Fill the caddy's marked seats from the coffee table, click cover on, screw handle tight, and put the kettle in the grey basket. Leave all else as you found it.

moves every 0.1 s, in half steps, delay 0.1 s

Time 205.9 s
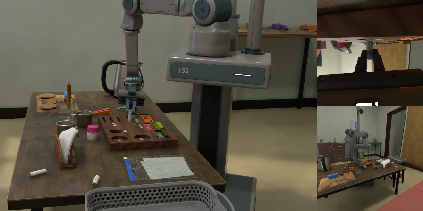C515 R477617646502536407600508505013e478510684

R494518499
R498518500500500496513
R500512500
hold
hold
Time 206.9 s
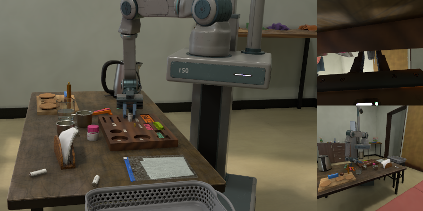C515 R476621645505535407600500505026e476514683

R500460498502500500500
R499428490504500500500
R494440466512500501500
R489474439520502502506
R484498407528502501500
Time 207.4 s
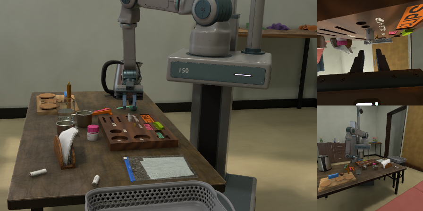C515 R476610643505539408600500505026e475501680

R482506387536502502500
R481510377540502502500e470436427
R483508377540504502500e474444424
R483508379540504502500e476452424
R483506381542502501500
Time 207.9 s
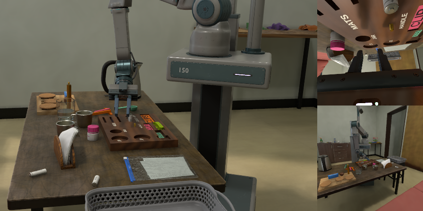C515 R470612610502569428600500502032e466482658

R486504389538502502500
R491504396536502500500e471470364
R491504400534504500500e477464319
R489504399534504500500e496462293
R489506399536504500500e520466293
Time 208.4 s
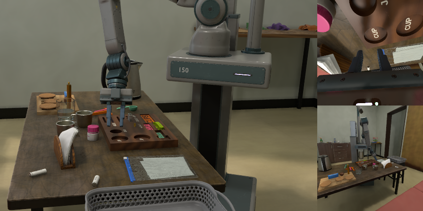C515 R467613584501588452600500502032e460475631

R488506389538504502500e544474292
R491508380540502502500e563486300
R491510378540502500500e570502328
R491512378540504500500e558522367
R493512378540504500500e538542403
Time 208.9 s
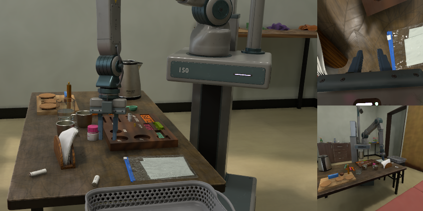C515 R464616552501599489600499499032e474472574

R487510381543502503500e526560421
R491512382542502501500e524582423
R494510386540502500500e522600427
R495508394536502500500e529608431
R494506406532502501500e535618434
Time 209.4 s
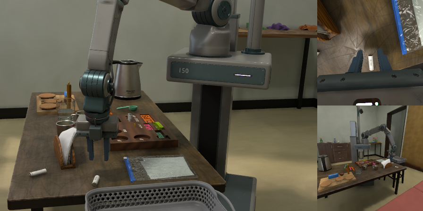C515 R462618524501597523600500497032e478489558

R496506426526502499500e532610456
R495504452518502500500
R493500477
hold
hold
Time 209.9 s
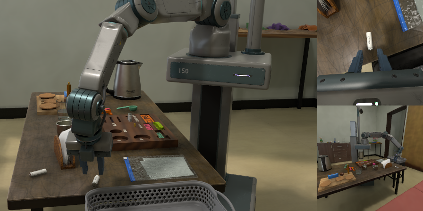C515 R461620507502591542600500495032e486513546

hold
R499512508
R500528516500498500500
R500542522
R500546522500498500500
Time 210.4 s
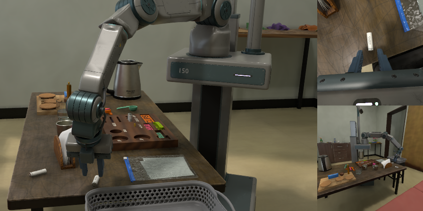C515 R461622508502591542600500496032e485514547

R500536518500498500500
R501524512
R501514508
R500508504
R500504502
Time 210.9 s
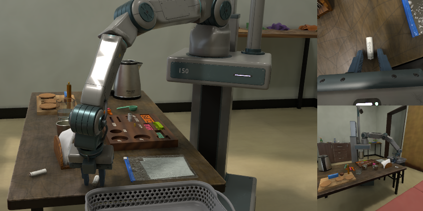C515 R461631512501591542600500497032e485518548

R500504502500500500475
hold
hold
hold
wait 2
R500484518496498502500
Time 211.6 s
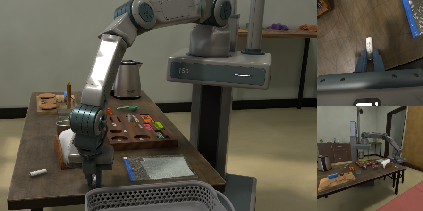C515 R461631513501591542600500497013e484518548

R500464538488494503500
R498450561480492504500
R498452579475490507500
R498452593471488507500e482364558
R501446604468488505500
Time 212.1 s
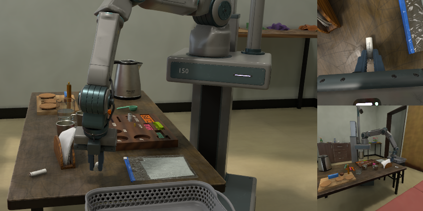C515 R460621527494596527600505504013e477488559

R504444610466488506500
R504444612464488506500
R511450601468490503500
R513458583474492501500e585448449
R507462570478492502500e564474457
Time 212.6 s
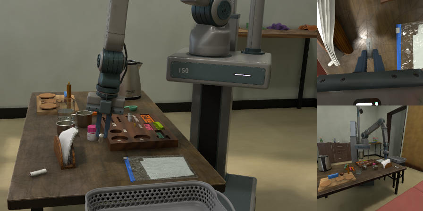C515 R462607555488599496599513511010e490462562

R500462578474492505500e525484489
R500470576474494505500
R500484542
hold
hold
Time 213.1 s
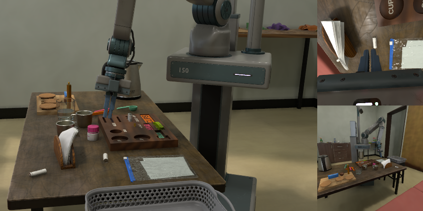C515 R462600570485596478598518513004e492460561

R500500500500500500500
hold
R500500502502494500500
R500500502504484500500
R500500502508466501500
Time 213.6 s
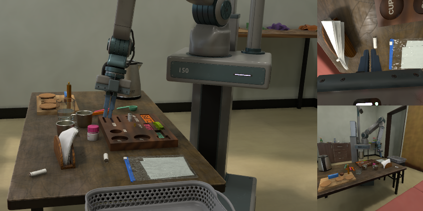C515 R463600570486597478597518515004e492460561

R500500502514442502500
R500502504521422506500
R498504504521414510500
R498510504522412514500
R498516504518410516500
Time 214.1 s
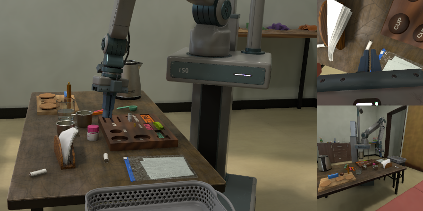C515 R462600571492599487568515572004e497462555

R496522502516410518500
R494526503512412521500
R494528501509412523528
R494528499505410526500
R494526497501410526500
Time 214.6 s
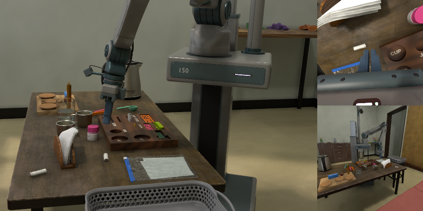C515 R461606571483598489491510599018e508480539

R496526496497412525500
R498526496492412523500
R497526494488412521500
R499526494484412520500
R501526494482412518500
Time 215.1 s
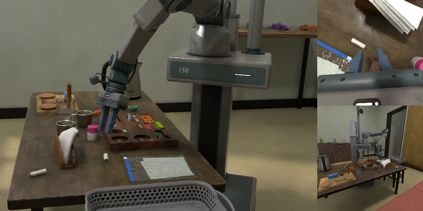C515 R460613570479593470426505567032e510501532

R506526495479414514500
R508524495479416510500
R506518497481430506500
R504512498486450503500
R504508500492472501500
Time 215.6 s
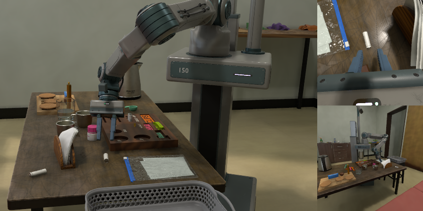C515 R461619569502584446400501497032e500522537

R502504500496488500500
hold
hold
R501512490
R502526480
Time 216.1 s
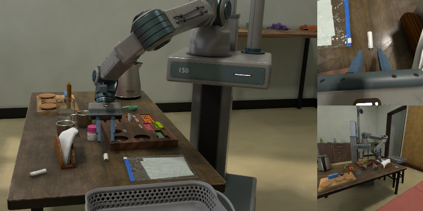C515 R461620569509582443401500484032e498526539

R505536471500502500500
R505540469
R504532477
R502522486
R501512492
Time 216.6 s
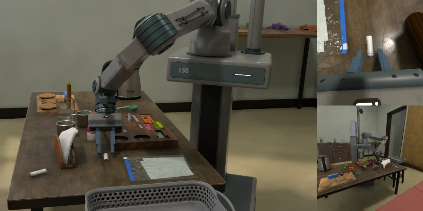C515 R462629562509582443401500485032e500529538

R501506494
hold
R502502496500500500475
hold
hold
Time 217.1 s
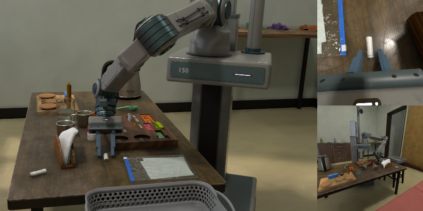C515 R463630561509582443401500485013e501529538

hold
hold
hold
R500478500e509492493
R500450500
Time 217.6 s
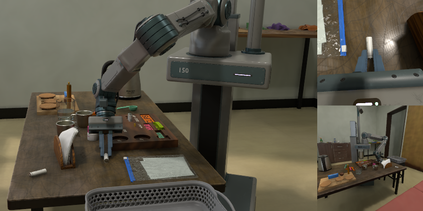C515 R463630561509582443401500485013e501529538

R500424500
R498410502500502500500
R499402510504508500500
R501400524512518499500
R501414548522538496500e535434484
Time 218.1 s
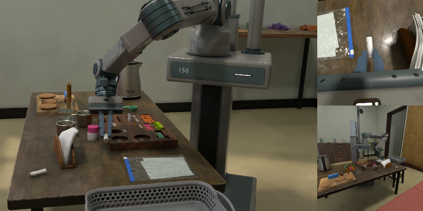C515 R462608563506583445401500490013e505511534

R501432568529554491500
R505460582533564486500
R506484590534570482500
R510500591534572476500e498490502
R510502589531572473500e485498508
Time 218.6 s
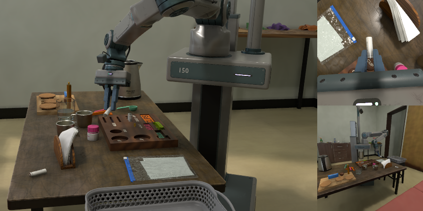C515 R464595582493595470410507543013e510501532

R512504589527572469500e465502516
R515502587520572466500e444500526
R517500585516574464500e430504538
R517500583512574463500e419508547
R518500578506574459500e406518562
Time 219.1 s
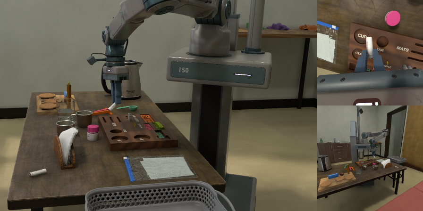C515 R468596605511599489460514591013e495501540

R518498576500576460500e396516582
R518498575494576460500e392516598
R518496573490576461500e394520616
R516496571484576463500e399524631
R513494569480578466500e409520645
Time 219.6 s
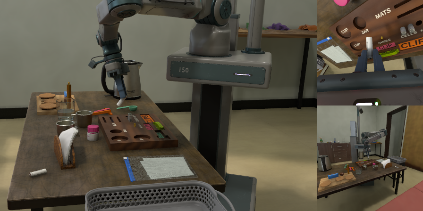C515 R473595625533589469534520592013e467507568

R511494569476578468500e419504664
R509496569473578473500e433490684
R506496572469578477500e452472710
R503500570468578481500e478462724
R503522562470566487500e502478709
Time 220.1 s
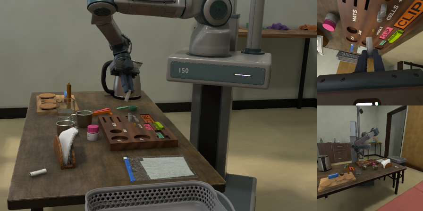C515 R476594643516569429589520540013e453503619

R501546548477552492500e513516660
R499568528487532495500
R499578512496514498500
R500564504
R500540502
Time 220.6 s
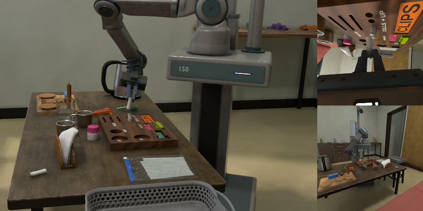C515 R476609651494557418598519505013e455513644

R502520500
hold
hold
hold
R500504502
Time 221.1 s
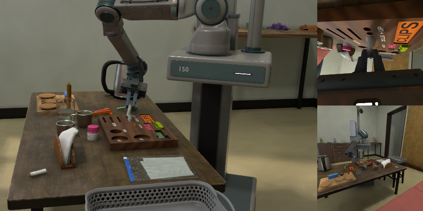C515 R476613652494557418598519506013e456515644

R500510502
R500512502
R500510500
R502506500
R504504500
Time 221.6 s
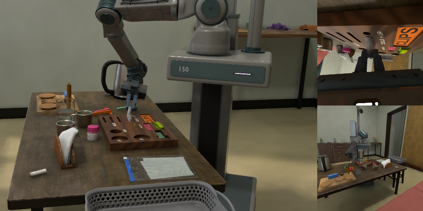C515 R476615652494557418598519506013e456516645

R500504500501502490500
R494506499502502480500e493508475
R494504499502500482500
hold
hold
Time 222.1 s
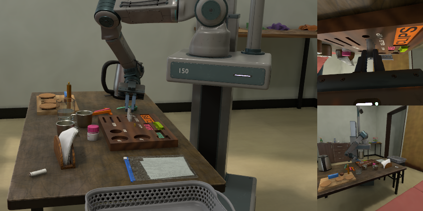C515 R476616652499558419600508505013e455518642

hold
R496508500501500492500
R494514501500500484500
R496518498500500486500
R498518500501500494513
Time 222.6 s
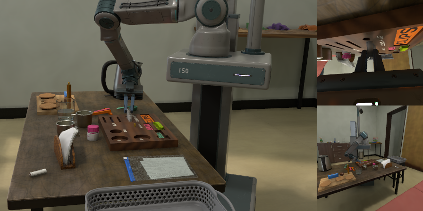C515 R475618652504558419600501505013e455519641

R500512500
hold
hold
hold
hold
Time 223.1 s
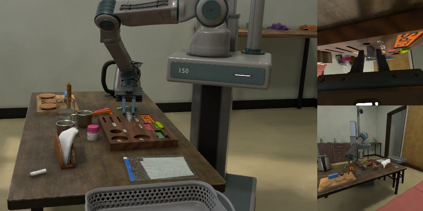C515 R475620652504559419600500505026e455521641

R500500500
hold
hold
R500464500
R500430498500498500500
R495426487506492501500e489440455
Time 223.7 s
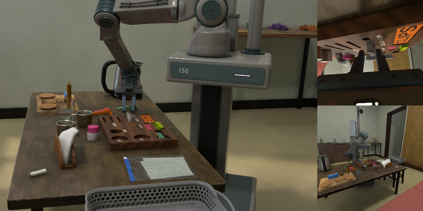C515 R475613652504559419600500505026e454515639

R489446471514482502536
R477474450527466505500
R469496435535454508500
R462506424542446514500e515460323
R457508420542444518500e535462315
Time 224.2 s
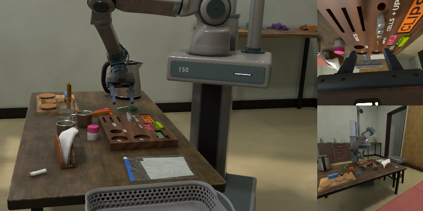C515 R468606638523578442593501537062e454502606

R453506419541444524500e553464321
R451504419539444528500e569470334
R451504421535444530500e579474351
R449504419532444533500e586480368
R447504421526446535500e587486388
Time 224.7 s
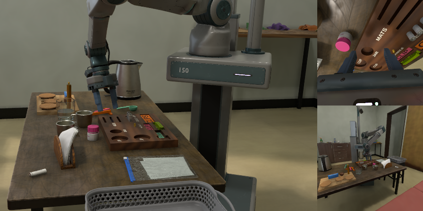C515 R456608620522596481566500575062e467495571

R450502425522452536500e583492407
R462500444515464529500
R476500464508476519500
R488500485
hold
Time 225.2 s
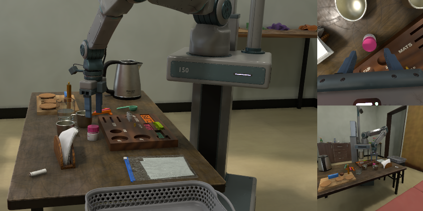C515 R446608605501600500536500593062e485493550

R500500500500500500500
hold
R500502500
R500510500
R500524500
R500544502
R500562502
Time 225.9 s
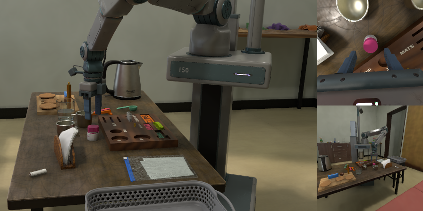C515 R446611605500600500536500593062e484497550

R500566502e486556503
R500558500
R500538500
R500522502
hold
